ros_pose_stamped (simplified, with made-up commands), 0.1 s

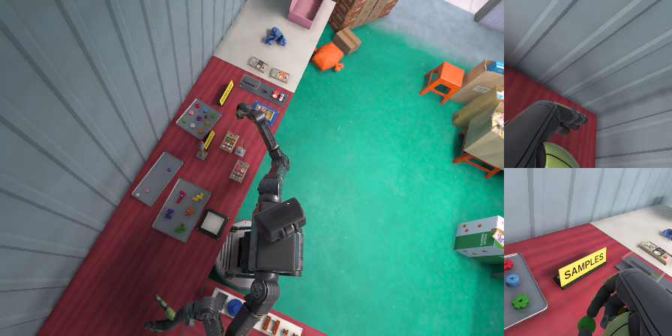R 217 -753 127, 41 2 -91, 15 -99 5, 6, tips 18 31 106, 18 62 108, 6 43 69, -10 41 61, -21 40 55. L 477 324 425, 93 -33 -17, -23 -88 42, 96, tips 15 12 123, 21 -106 124, 4 -106 125, -13 -107 122, -28 -104 102. Base. Camera 289 178 1761, -11 -34 -93, -99 -7 14
right_pose: {position: {x: 0.2170, y: -0.7525, z: 0.1267}, orientation: {x: 0.975, y: 0.078, z: 0.209, w: 0.006}}
right_gripper: {position: 0.0065}
right_thumb: {thumb_x: 0.0181, thumb_y: 0.0311, thumb_z: 0.1062}
right_index: {index_x: 0.0178, index_y: 0.0617, index_z: 0.1080}
right_middle: {middle_x: 0.0065, middle_y: 0.0435, middle_z: 0.0685}
right_ring: {ring_x: -0.0096, ring_y: 0.0408, ring_z: 0.0612}
right_little: {little_x: -0.0212, little_y: 0.0404, little_z: 0.0553}
left_pose: {position: {x: 0.4771, y: 0.3235, z: 0.4249}, orientation: {x: 0.765, y: 0.040, z: 0.594, w: 0.244}}
left_gripper: {position: 0.0960}
left_thumb: {thumb_x: 0.0150, thumb_y: 0.0120, thumb_z: 0.1231}
left_index: {index_x: 0.0211, index_y: -0.1056, index_z: 0.1242}
left_middle: {middle_x: 0.0040, middle_y: -0.1062, middle_z: 0.1253}
left_ring: {ring_x: -0.0126, ring_y: -0.1069, ring_z: 0.1215}
left_little: {little_x: -0.0282, little_y: -0.1044, little_z: 0.1022}
base: {forward: 0.0000, left: 0.0000, turn_left: 0.000}

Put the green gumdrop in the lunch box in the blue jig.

right_pose: {position: {x: 0.1618, y: -0.7827, z: 0.0999}, orientation: {x: 0.986, y: 0.019, z: 0.166, w: 0.020}}
right_gripper: {position: 0.0041}
right_thumb: {thumb_x: 0.0182, thumb_y: 0.0322, thumb_z: 0.1056}
right_index: {index_x: 0.0179, index_y: 0.0592, index_z: 0.1069}
right_middle: {middle_x: 0.0064, middle_y: 0.0435, middle_z: 0.0684}
right_ring: {ring_x: -0.0097, ring_y: 0.0410, ring_z: 0.0616}
right_little: {little_x: -0.0209, little_y: 0.0402, little_z: 0.0556}
left_pose: {position: {x: 0.4770, y: 0.3235, z: 0.4250}, orientation: {x: 0.765, y: 0.040, z: 0.594, w: 0.245}}
